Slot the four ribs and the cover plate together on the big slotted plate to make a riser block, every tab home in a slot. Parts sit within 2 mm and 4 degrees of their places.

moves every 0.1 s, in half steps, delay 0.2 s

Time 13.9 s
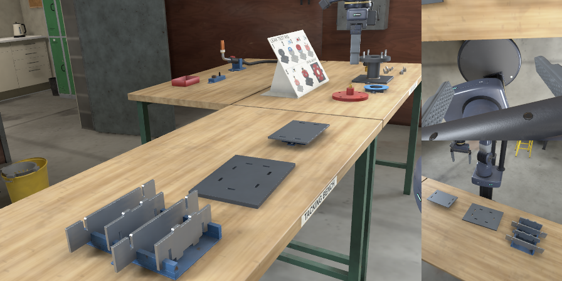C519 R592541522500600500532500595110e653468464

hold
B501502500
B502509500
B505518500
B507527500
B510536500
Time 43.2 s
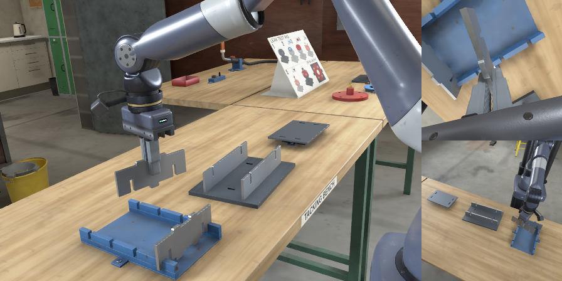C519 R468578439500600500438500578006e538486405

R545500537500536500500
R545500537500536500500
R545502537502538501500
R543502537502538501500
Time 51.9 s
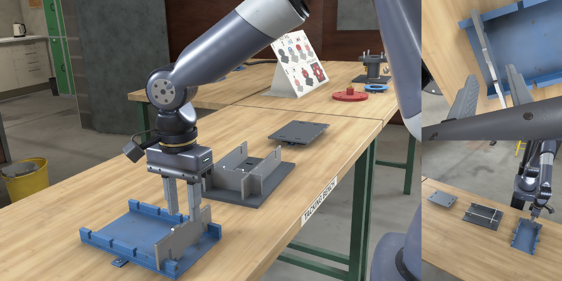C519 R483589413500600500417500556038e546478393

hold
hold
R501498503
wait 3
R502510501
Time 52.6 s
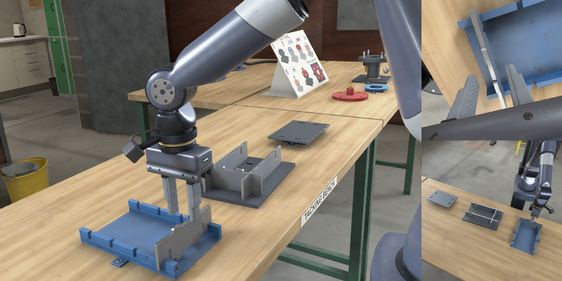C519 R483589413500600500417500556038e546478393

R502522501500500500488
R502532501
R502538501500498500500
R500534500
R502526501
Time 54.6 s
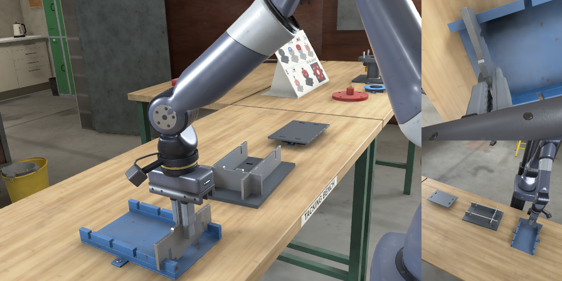C519 R483598413500600500417500555006e541481395

R512410523499510502500
R520426542500520500500
R529456562500528500500
R534488572500532500500
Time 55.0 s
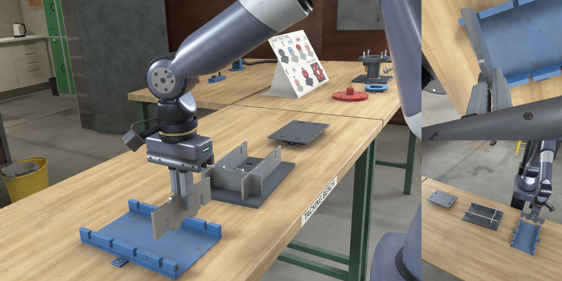C519 R484583415500600500418500558006e550476393

R538500577500534500500
R539502582500536500500
R538504579500536500500
R537502577501536498500
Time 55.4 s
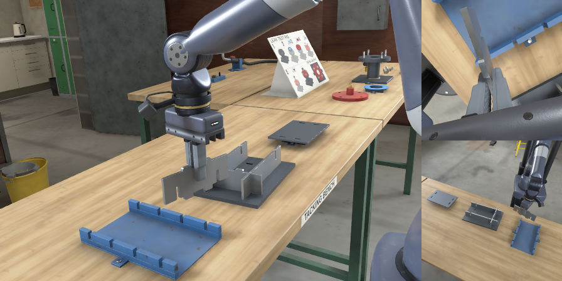C519 R490578430500600500434500575006e555475397

R537500577503536499500
R536502579502534501500
R537502577500534500500
R538502579500536500500
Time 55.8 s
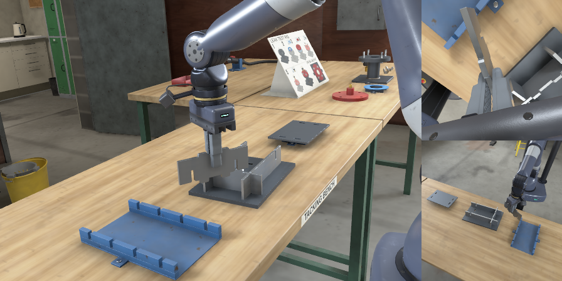C519 R498579448500600500458500591006e556476404

R537502577500536500500
R537502577502534501500
R537502577502534501500
R538500577500536500500
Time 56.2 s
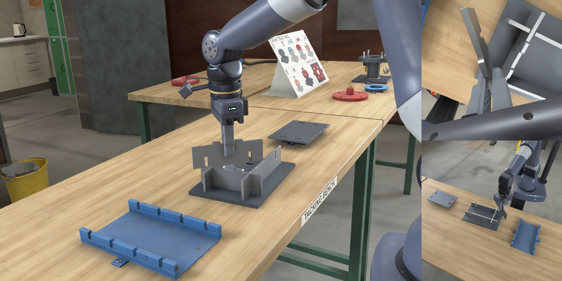C519 R506580465500600500484500599006e557478412

R537502577500536500500
R537502577500534500500
R537502575501534498500
R537500577503536499500
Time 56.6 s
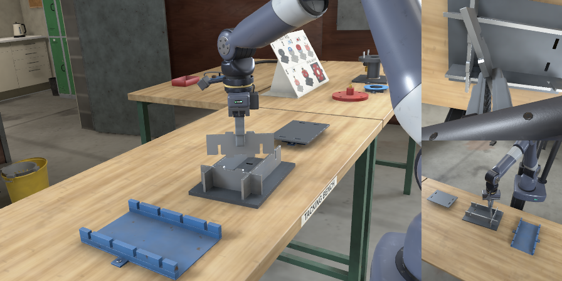C519 R514581482500600500511500599006e558482422

R535500576502534501500
R535502570500532500500
R527502553500526500500
R517498533502516501500
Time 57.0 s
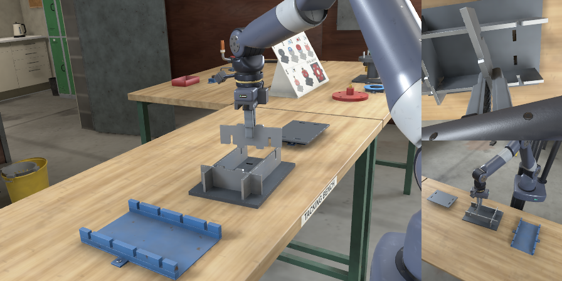C519 R522582500500600500537500593006e559488432

R507496517502508501500
hold
R501496498
hold
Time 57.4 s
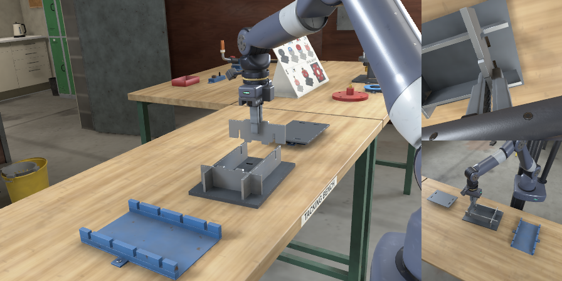C519 R526583508500600500550500587006e560492437

hold
hold
R501496496
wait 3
R501506496
R501516496499498497500
R501526496
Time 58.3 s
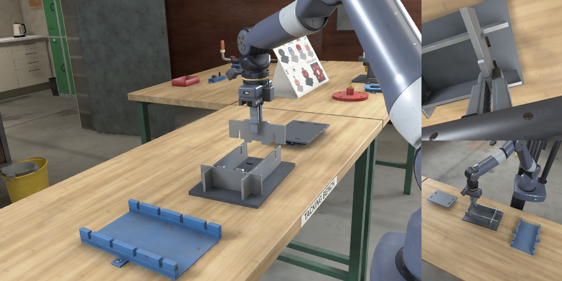C519 R526583508500600500550500587006e560492437

R501530498500500500500
R501530496
R501528498
R501522498
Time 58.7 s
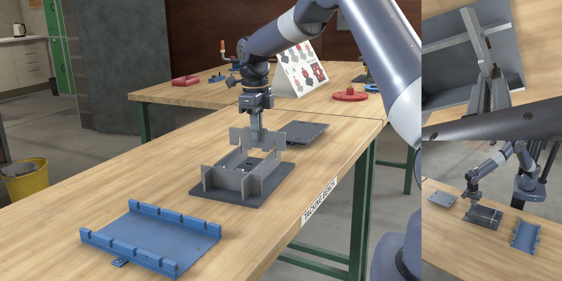C519 R526588508501600500549500587006e559494439

R503516499
R503514499
R501514498
R501512496
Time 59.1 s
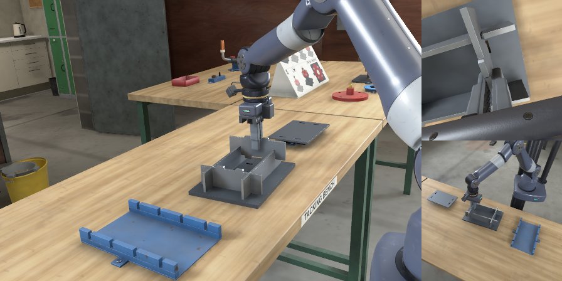C519 R526594508501600500549500587006e558496441

R501508496
R501504498
R501502498
hold
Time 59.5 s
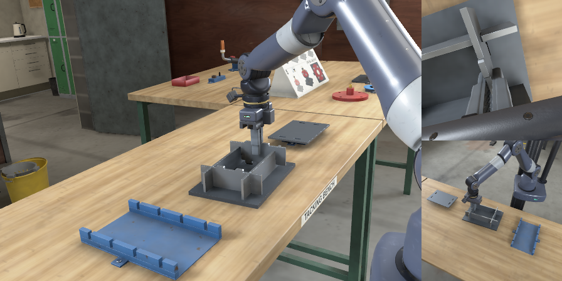C519 R526598508501600500549500587006e558497442

R502498501
R502500501
R501502498
R501504498
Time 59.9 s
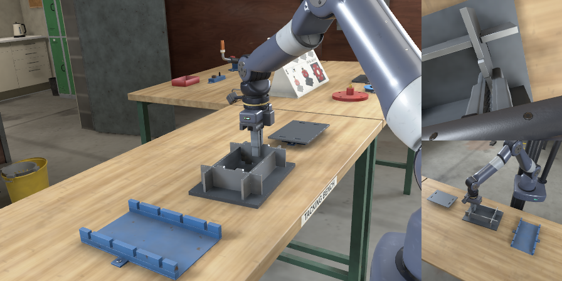C519 R526599508501600500549500587006e557498442

R501504498
hold
R501498496
hold
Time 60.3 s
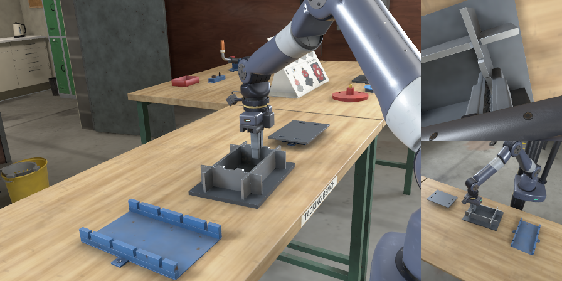C519 R526600508501600500549500587006e557498442

hold
R501500498500500500514
hold
hold
hold
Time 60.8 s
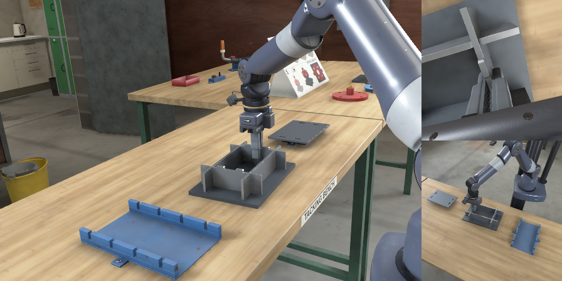C519 R526600508501600500549500587010e557498442

hold
hold
R501482498500500500518
R503464499
R506438502499504504500
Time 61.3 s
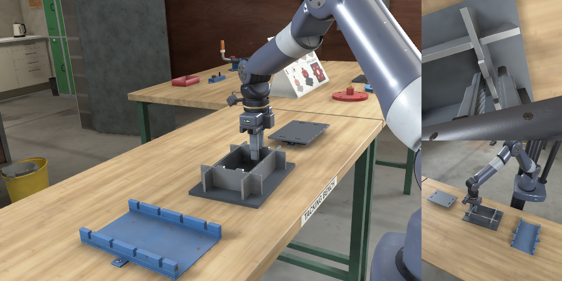C519 R526600508501600500549500587020e557498442

R511422506498508508521
R523438514497514516500
R532464518495522523500
R536484524493526527500
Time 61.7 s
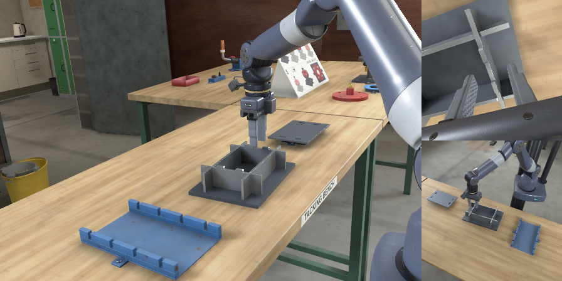C519 R527588508498600499552502586046e560494439

R536494524493526527500
R536500524493526527500
R536500524493524527500
R538500525495524528500
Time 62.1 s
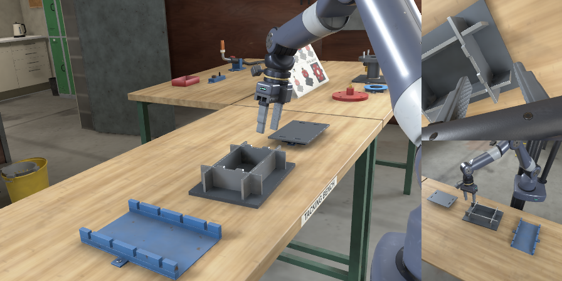C519 R535584513479598497564517575058e569492441

R538498525495526528500
R536498524493526527500
R536498524494524525500
R536498524494526525500
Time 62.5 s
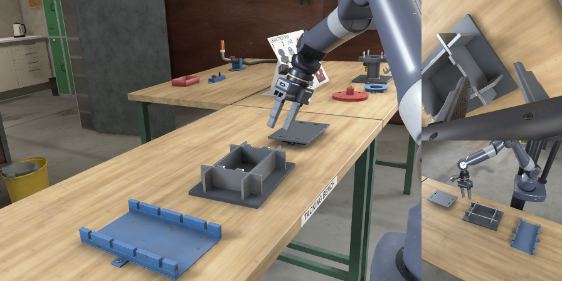C519 R543584519458591499572534560058e578494445

R536496524493526527500
R536498524495524528500
R538496527495526528500
R538496527494526525500
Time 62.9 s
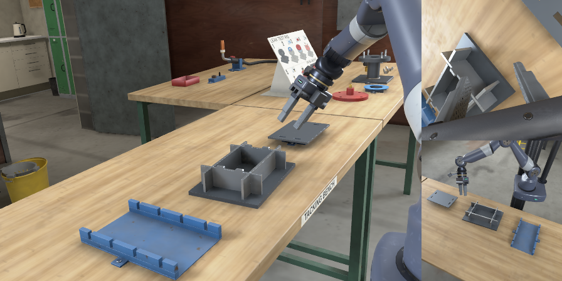C519 R551583525441580504573552544058e586497448

R538496527494524525500
R540496527493526527500
R540496527493526527500
R540496527495524528500
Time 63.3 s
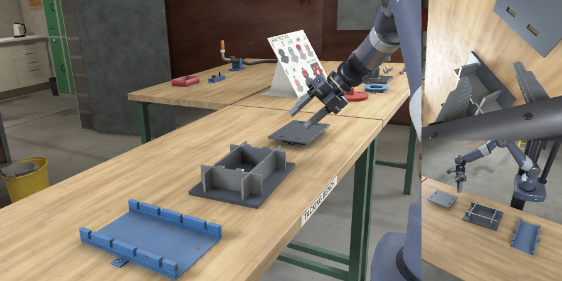C519 R559583531427567513568568527058e594500451

R540496527495526528500
R540496527494526525500
R540496527494524525500
R542496528495526528500
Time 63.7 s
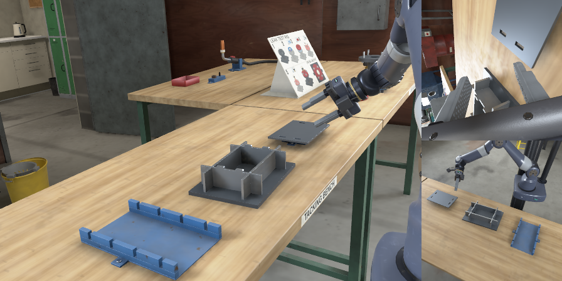C519 R568582538418551526555583512058e602505454

R542498528495526528500
R543506528493526527500
R542514528494524525500
R538534525495522523500
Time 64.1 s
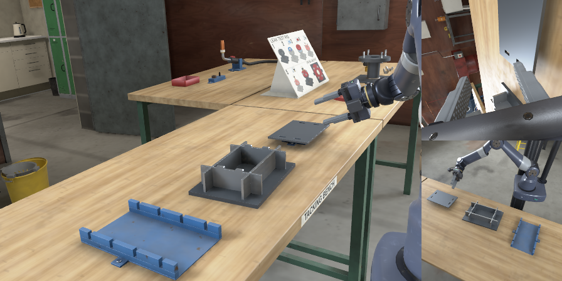C519 R578582544415535540538593498058e608511456

R531552520496520520500
R520552510498512512500
R506538502501504504500
R500520500500502500500
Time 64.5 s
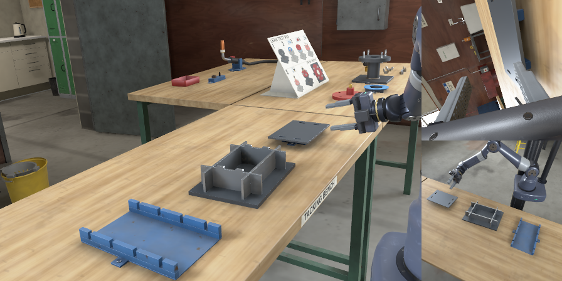C519 R586589550418522553519597489058e614520459

hold
R499498497500500500500
hold
R496500499
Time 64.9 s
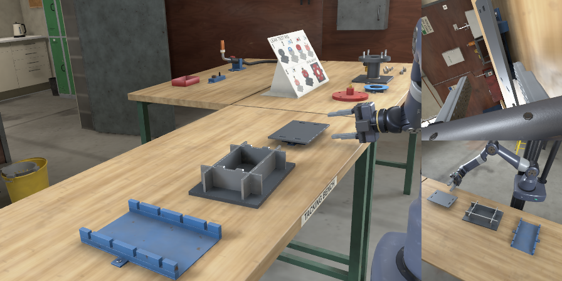C519 R587594551419521555517598489058e615524461

R487506507
R474510515
R464512522
R458512527
R459510525500498500500
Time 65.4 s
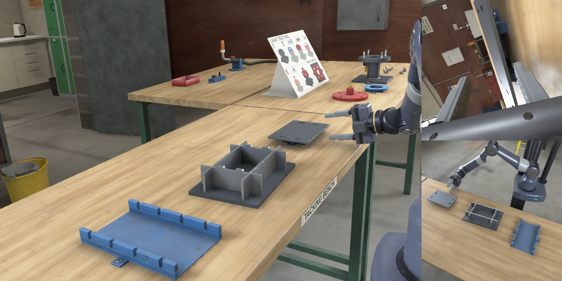C519 R585596553419521554517598488058e613526462

R464502522
R469498519
R474498515
R485498508
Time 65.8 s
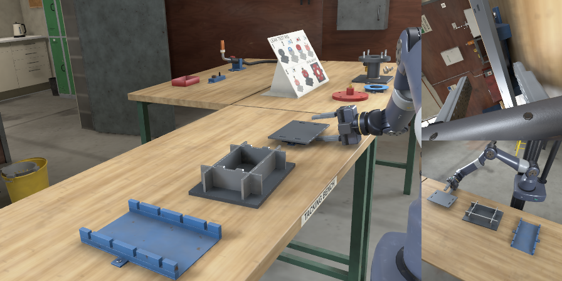C519 R576598558418521554517598489058e608530465

hold
hold
R501498498500500500460
R501498498500500500460
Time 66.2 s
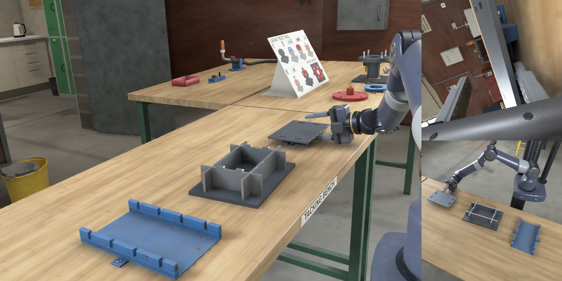C519 R572598561418521554517598489058e606532466

R501498498500500500460
R499494497500500500460
R498494499500500500462
hold
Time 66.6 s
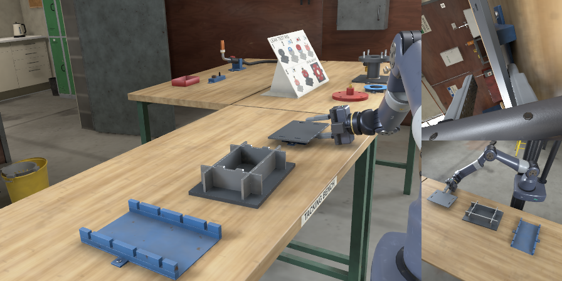C519 R573598561418521554517598488038e606532466

hold
hold
hold
hold
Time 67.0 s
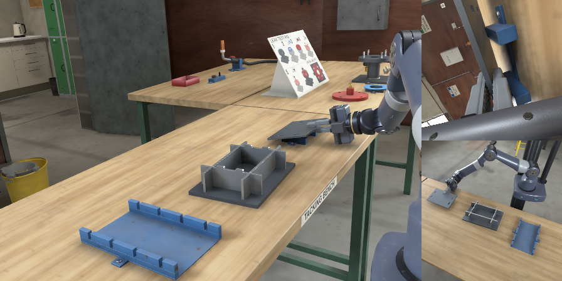C519 R573598561418521554517598488006e606532466

hold
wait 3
R499494497
hold
hold
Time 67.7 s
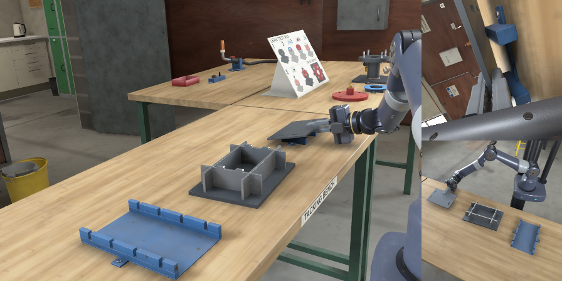C519 R572598561418521554518598488006e606531466

R501480498501500503500
R499462496
R495440490
R488428479505500506500
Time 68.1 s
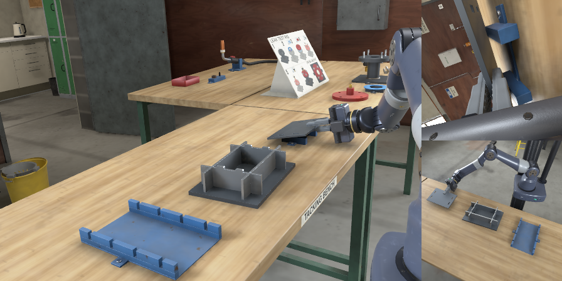C519 R572597561419523554519597487006e606530466

R473434458
R461456437505498506500
R449476423504496508500
R446488420506496508500
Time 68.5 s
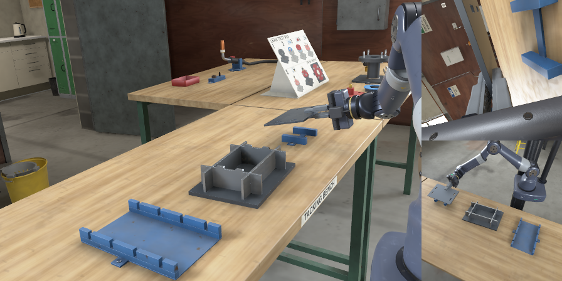C519 R568585554419522554518598488006e604518461

R445494415
R446494418505496506500
R445492415
R444492417504496508500
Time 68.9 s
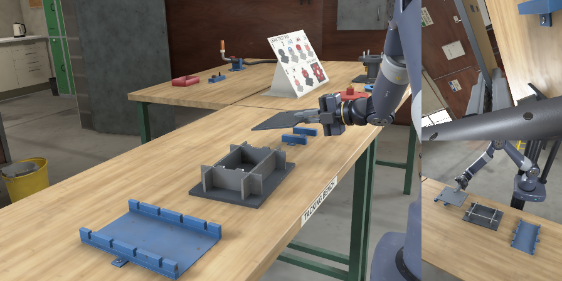C519 R557583536417519553516598490006e598506455

R445492415504496508500
R446494418
R445494415505496506500
R444492417504496508500
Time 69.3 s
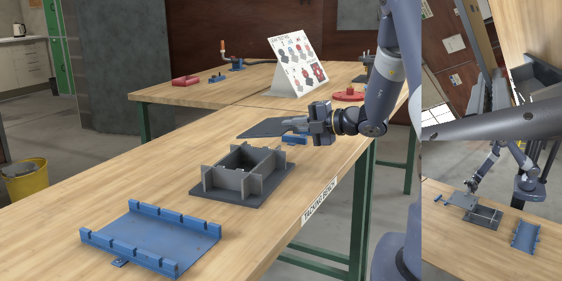C519 R545583518416517552514599491006e592499450

R446492418504496508500
R447492416
R446494418505496506500
R452496426504496508500
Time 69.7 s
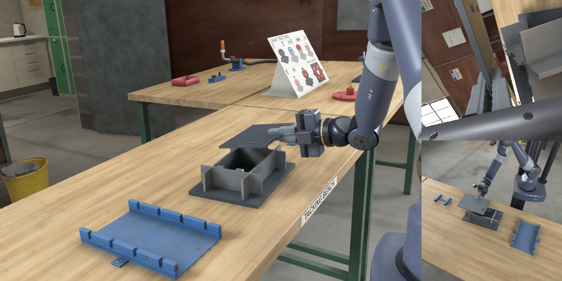C519 R533583500415514551512599493006e585494446

R470506450
R485512474503498505500
R495508490
hold
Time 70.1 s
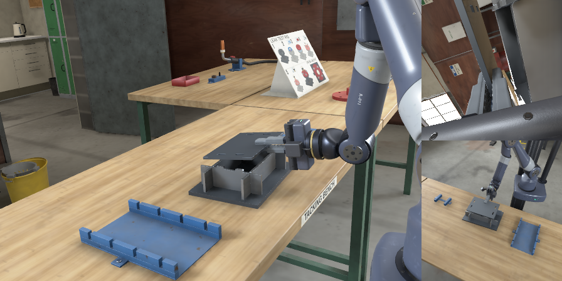C519 R524584487414513549511599494006e577493444

hold
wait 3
R502494501505500506500
hold
hold
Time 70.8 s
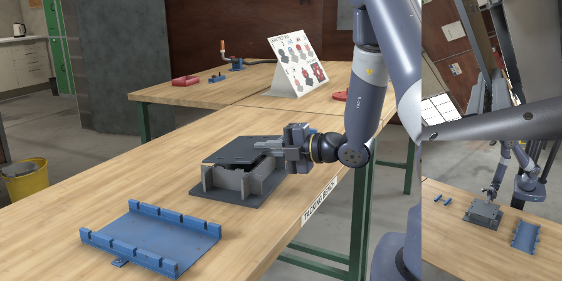C519 R523586486414513549511599494006e576495445

hold
R499502497502498507500
R497508497502496507500
R499510497
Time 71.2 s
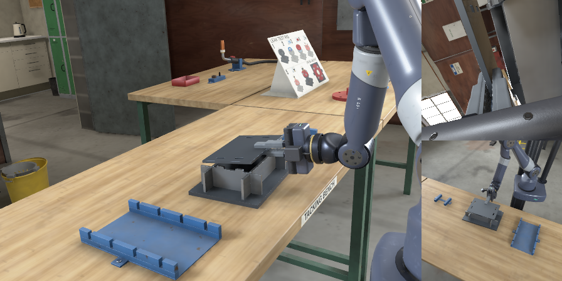C519 R523586487414512549510599495006e576495446

R501506498
R500502500
R502498501
R502496501
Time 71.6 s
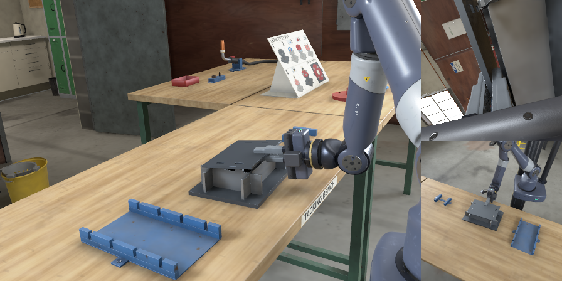C519 R523589486413511548509599494006e576499449

R502496501
R501494498
hold
R501492496
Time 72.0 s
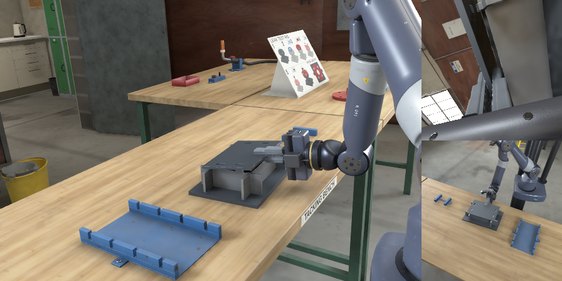C519 R523590487413511548509599495006e576500450

R501494498498500499510
R501494498500500500507
hold
hold
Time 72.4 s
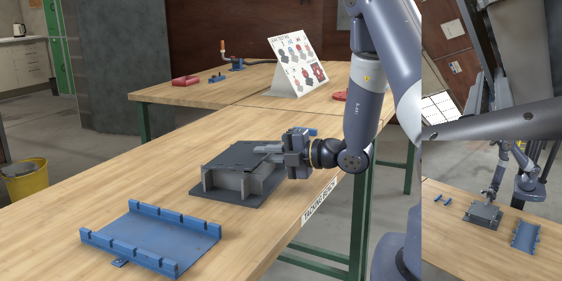C519 R523589487413512548511599494016e576499449

hold
R508498494
R514496490
R521494488
